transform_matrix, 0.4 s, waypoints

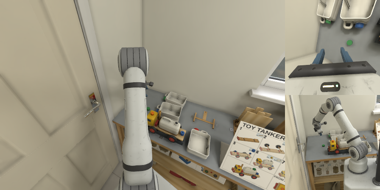R 442 -536 939, 1 -58 -82, -48 71 -51, 53. Base. Head -51 39. Camera -22 84 1533, 49 -60 -63, -78 -63 0
matrix: -0.876 -0.482 0.010 0.442 -0.399 0.714 -0.575 -0.536 0.270 -0.508 -0.818 0.939; gripper: 0.053
base: 0.000 0.000 0.000
head: -0.888 0.680

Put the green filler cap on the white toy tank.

matrix: -0.430 -0.902 -0.037 0.426 -0.697 0.358 -0.622 -0.518 0.574 -0.242 -0.782 0.885
head: -0.891 0.681
